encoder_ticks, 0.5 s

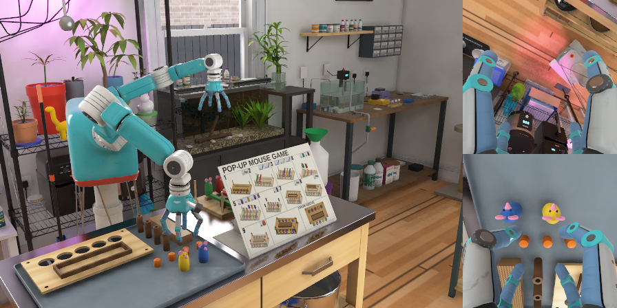R joints 42 129 -88 96 -53 55 -11, 161 -709 1022, -1 0 -100, -91 42 1, 66, tips 0 -39 123, 40 0 123, 0 40 123, -39 0 124. L joints 107 30 -71 54 -77 105 -41, 541 95 1226, 0 0 -100, 0 -100 0, 126, tips 0 73 123, 73 0 123, 0 -73 123, -73 0 123. Torso joints 512. Base. Camera -110 -1872 1625, 33 90 -29, 94 -35 -2
2523,3520,1047,3136,1446,2670,1922,66,0,-39,123,40,0,123,0,40,123,-39,0,124,3263,2384,1245,2658,1167,3245,1577,126,0,73,123,73,0,123,0,-73,123,-73,0,123,512,0,0,2048

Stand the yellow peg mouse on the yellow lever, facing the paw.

2525,3467,1001,3028,1491,2669,1836,66,0,-39,123,40,0,123,0,40,123,-39,0,124,3263,2384,1245,2657,1167,3246,1577,126,0,73,123,73,0,123,0,-73,123,-73,0,123,512,0,0,2048
